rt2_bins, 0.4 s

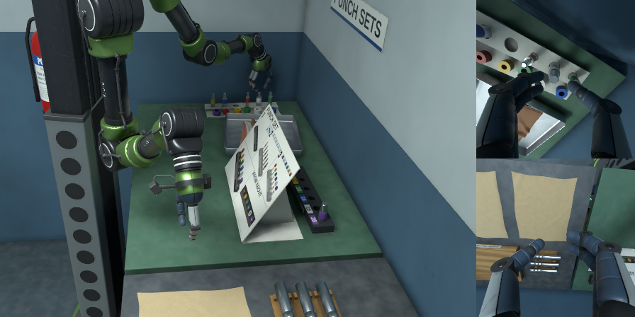R 306 -477 1098, 0 0 -100, -37 93 0, 34, tips 0 -26 146, 12 25 147, -12 25 147. L 425 752 928, 0 0 -100, 80 60 0, 36, tips 0 27 145, 12 -26 146, -12 -26 147. Base. Camera 453 -1310 1798, -5 85 -52, 100 8 4

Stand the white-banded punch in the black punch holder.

0 128 128 128 128 128 128 186 128 128 128 128 128 128 128 128 128 128 128 124 128 128 128 182 128 128 128 128 128 128 128 128 128 128 128 128
